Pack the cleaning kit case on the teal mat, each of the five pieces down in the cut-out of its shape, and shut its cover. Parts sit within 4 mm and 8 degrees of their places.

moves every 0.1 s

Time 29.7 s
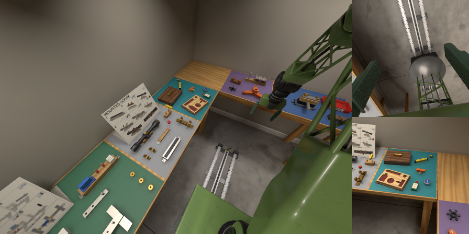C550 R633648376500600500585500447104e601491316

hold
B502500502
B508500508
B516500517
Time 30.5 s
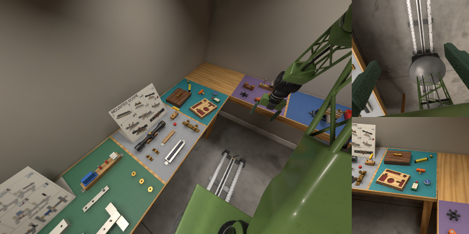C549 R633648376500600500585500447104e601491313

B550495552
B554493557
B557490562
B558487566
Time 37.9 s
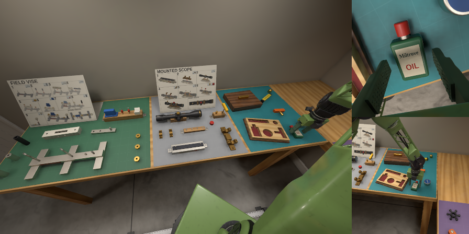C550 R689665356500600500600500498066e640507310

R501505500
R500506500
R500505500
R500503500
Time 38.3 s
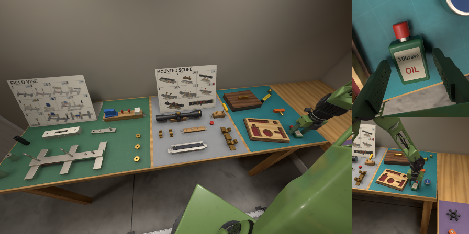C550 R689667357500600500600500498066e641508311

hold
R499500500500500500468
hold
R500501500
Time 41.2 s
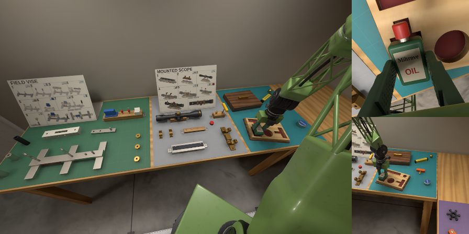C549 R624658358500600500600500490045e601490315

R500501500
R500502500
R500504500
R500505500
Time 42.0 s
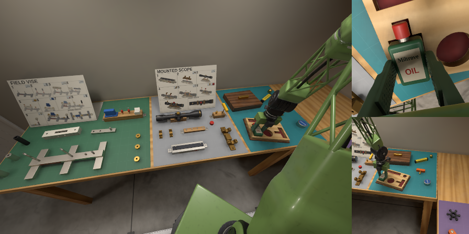C550 R624662357500600500600500490045e603492317

R500505500
R500505500
R500504500
R500502500
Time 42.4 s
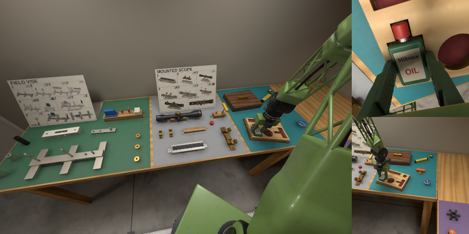C550 R624664357500600500600500490045e603494319

hold
R500501501
R500501501500501500500
hold
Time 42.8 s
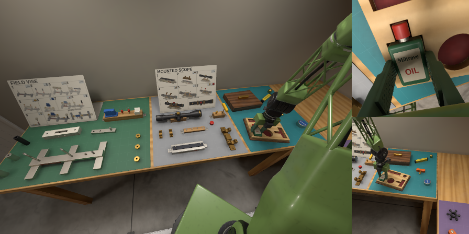C549 R624664358500600500599500490045e603494319

R500501500500500500500
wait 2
R500500500500500500510
R500500500500500500508
hold
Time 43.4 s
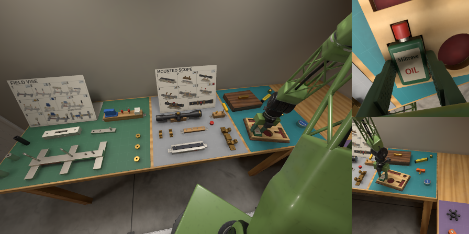C550 R624664358500600500599500490051e603493319

hold
R500501500
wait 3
R500492500
R502483503500500500493
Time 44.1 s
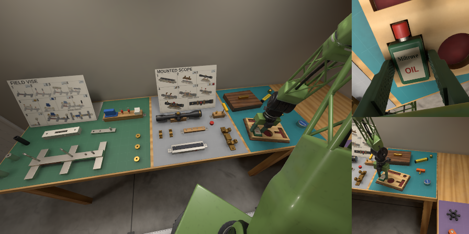C550 R624662357500600500599500490053e602493317

R512476516500500500495
R523477532
R531485544500499500500
R535493549
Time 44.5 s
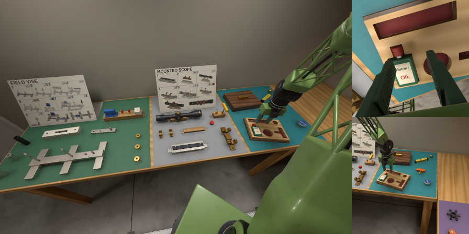C549 R633653370500600500600500490048e603492316

R538499552500499500500
R538500552500499500500
R537501552
R537502553500499499500
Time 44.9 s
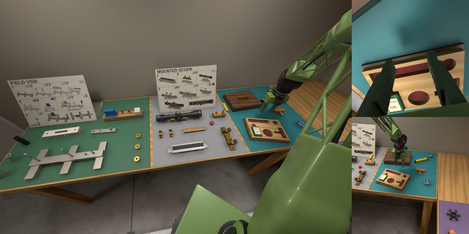C550 R650653392499600499600501492048e612502327

R537501552501498499500
R537501553
R538501553501499500500
R538501553
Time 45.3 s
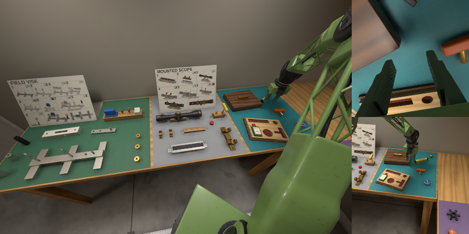C550 R666653415500600499600500494048e620517339

R538501552500499499500
R538501552
R538502553501499499500
R537502551501499500500
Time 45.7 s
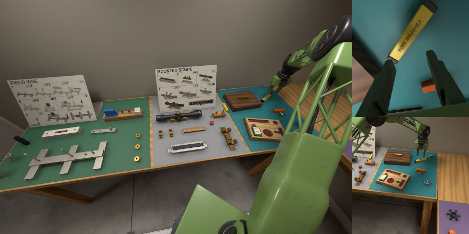C550 R683653438500600499600500495048e629536351

R533503547501499500500
R530505543
R527508538501499499500
R524517533
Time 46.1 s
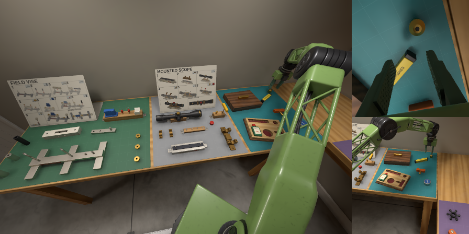C550 R696654456500600499600500496048e637561362

R517522525
R508520513
R502512503
R500505500
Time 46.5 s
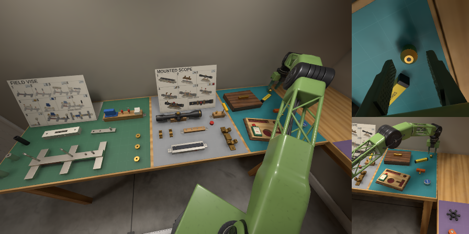C550 R701662463500600499600500497048e641576367

hold
hold
hold
R500501500
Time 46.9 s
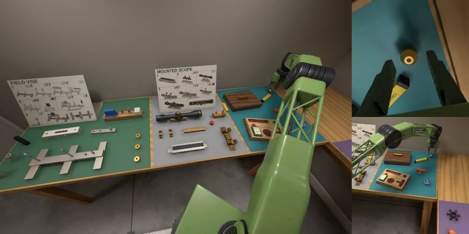C550 R701662463500600500600500497048e641575367

R500503500
R499505501
R499506501
R499506500
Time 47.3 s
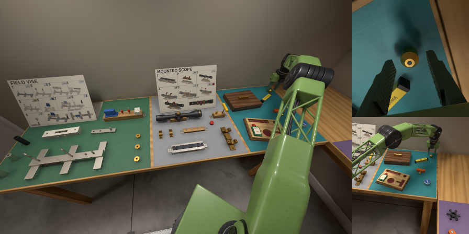C550 R701664463500600500600500497048e641576367

R500505500
R500506500
R500506500
R500506500
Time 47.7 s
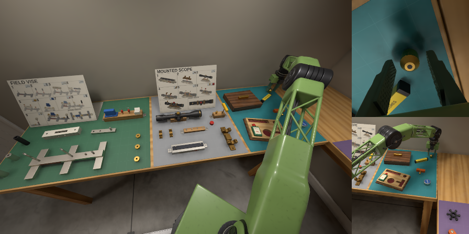C550 R701667463500600500600500497048e641577368

R500506500
hold
hold
R500500500500500500468
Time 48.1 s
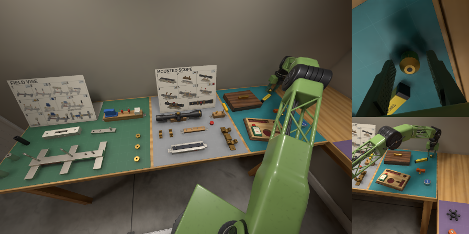C550 R701668463500600500600500497048e641578368

hold
hold
hold
hold
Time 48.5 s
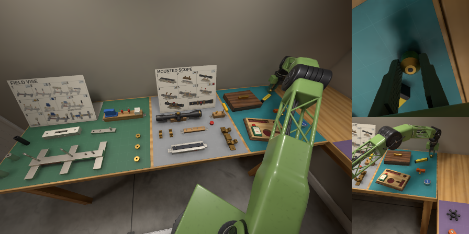C550 R701668463500600500600500497027e641578368

hold
hold
hold
R500491500
R499481498
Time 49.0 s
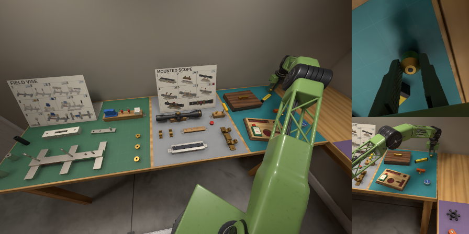C550 R701666463500600500600500497027e641577368

R495467488
R491461477
R486467466
R483483460
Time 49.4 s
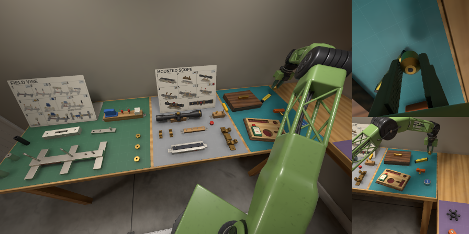C550 R696653452501600500600500497027e637557360

R481492455
R479495449
R478498444
R477499442
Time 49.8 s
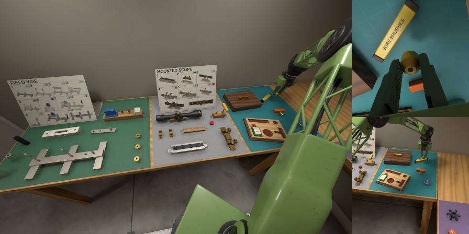C550 R686652429501600500600499497027e632533347

R476498442
R476498442
R476499442
R476500442
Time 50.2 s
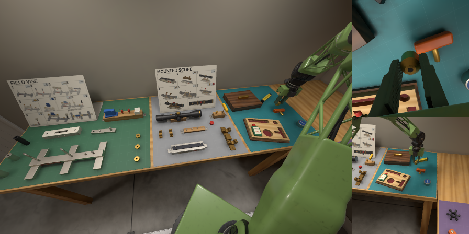C550 R675652404501600500600499497027e626515333

R476500442
R477501442
R479504446
R482511457
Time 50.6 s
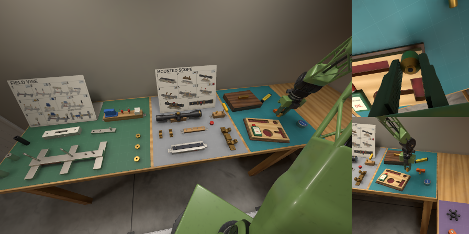C549 R666653380501600500600499497027e621502321

R488516471
R495517486
R499512496
R500506500
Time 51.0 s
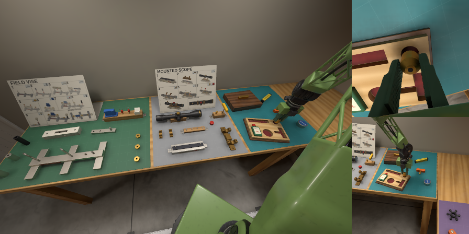C550 R663659374500600500600500497027e622502320

hold
hold
R500501501
R500503501
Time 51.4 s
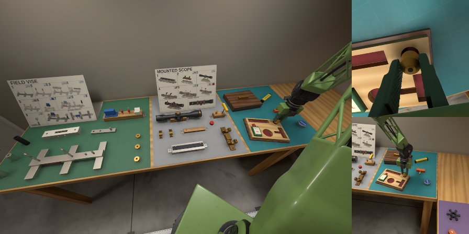C550 R663660374500600500600500497027e622503320

R500504501
R500504500
R500504500
R500505500
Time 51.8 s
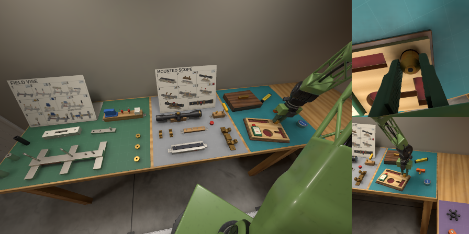C550 R663662374500600500600500497027e623504321

R500505500
R500505500
R500505500
R500505500
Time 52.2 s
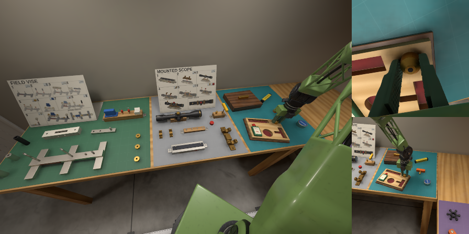C550 R663664374500600500600500497027e624505322

R500504500
hold
hold
R500500500500500500510
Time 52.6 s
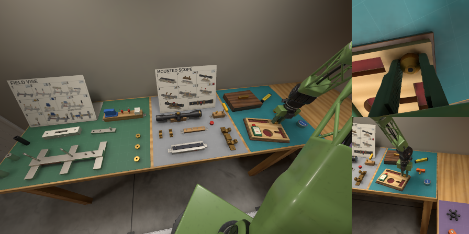C550 R663665374500600500600500497027e624506323

R500499500500500500508
hold
hold
hold
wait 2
